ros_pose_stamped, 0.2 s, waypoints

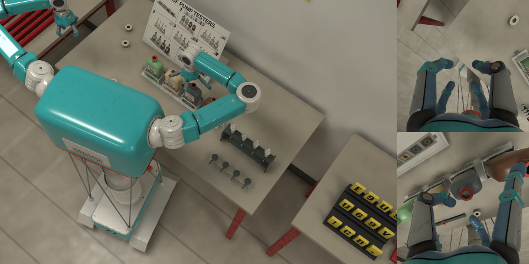R 386 -199 181, 1 1 -100, -100 -9 -1, 37, tips 0 -25 111, 93 0 111, 0 25 111, -91 0 113. L 350 362 279, -1 1 -100, 97 -24 -1, 50, tips 0 31 123, 32 0 123, 0 -32 123, -31 0 123. Base. Camera -539 -561 1796, 40 13 -91, 39 -92 4
right_pose: {position: {x: 0.3865, y: -0.1986, z: 0.1810}, orientation: {x: -0.738, y: 0.675, z: 0.003, w: 0.007}}
right_gripper: {position: 0.0368}
right_thumb: {thumb_x: 0.0000, thumb_y: -0.0249, thumb_z: 0.1107}
right_index: {index_x: 0.0932, index_y: 0.0000, index_z: 0.1112}
right_middle: {middle_x: 0.0000, middle_y: 0.0253, middle_z: 0.1108}
right_ring: {ring_x: -0.0913, ring_y: 0.0000, ring_z: 0.1128}
left_pose: {position: {x: 0.3496, y: 0.3620, z: 0.2794}, orientation: {x: -0.787, y: -0.616, z: 0.001, w: 0.006}}
left_gripper: {position: 0.0495}
left_thumb: {thumb_x: 0.0000, thumb_y: 0.0312, thumb_z: 0.1230}
left_index: {index_x: 0.0315, index_y: 0.0000, index_z: 0.1231}
left_middle: {middle_x: 0.0000, middle_y: -0.0317, middle_z: 0.1229}
left_ring: {ring_x: -0.0313, ring_y: 0.0000, ring_z: 0.1229}
base: {forward: 0.0000, left: 0.0000, turn_left: 0.000}

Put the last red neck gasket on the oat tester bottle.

right_pose: {position: {x: 0.3658, y: -0.1532, z: 0.1817}, orientation: {x: -0.738, y: 0.675, z: 0.003, w: 0.007}}
right_thumb: {thumb_x: 0.0000, thumb_y: -0.0256, thumb_z: 0.1107}
right_index: {index_x: 0.0951, index_y: 0.0000, index_z: 0.1093}
right_middle: {middle_x: 0.0000, middle_y: 0.0247, middle_z: 0.1107}
right_ring: {ring_x: -0.0936, ring_y: 0.0000, ring_z: 0.1105}
left_pose: {position: {x: 0.3499, y: 0.3624, z: 0.2791}, orientation: {x: -0.787, y: -0.616, z: 0.002, w: 0.007}}
left_gripper: {position: 0.0497}
left_thumb: {thumb_x: 0.0000, thumb_y: 0.0311, thumb_z: 0.1229}
left_index: {index_x: 0.0312, index_y: 0.0000, index_z: 0.1230}
left_middle: {middle_x: 0.0000, middle_y: -0.0322, middle_z: 0.1229}
left_ring: {ring_x: -0.0320, ring_y: 0.0000, ring_z: 0.1229}
